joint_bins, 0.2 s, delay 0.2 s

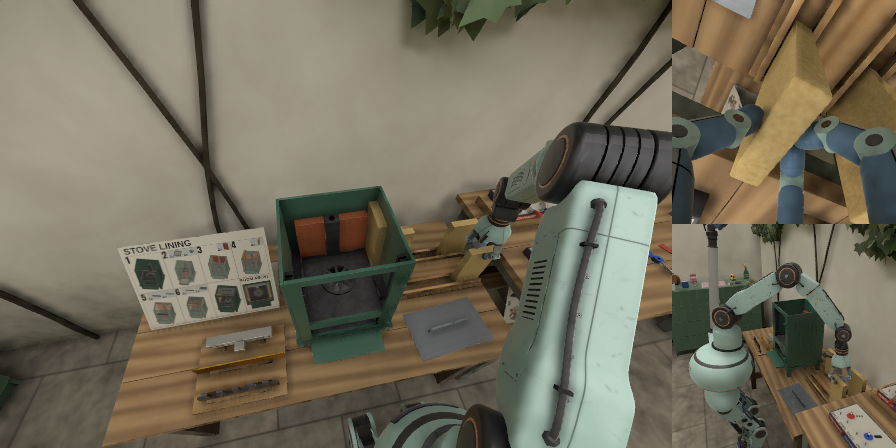R joints 36 45 89 -2 37 -34, 437 -356 190, -1 -11 -99, 100 0 -1, 17, tips 0 -24 146, 7 11 141, -7 11 141. Torso joints 287. Base. Head -10 49. Camera 48 196 875, 64 -12 -76, -18 -98 0

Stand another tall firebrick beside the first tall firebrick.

128 119 131 129 133 129 4 128 128 128 127 128 128 129 128 128 128 128 128 128 128 128
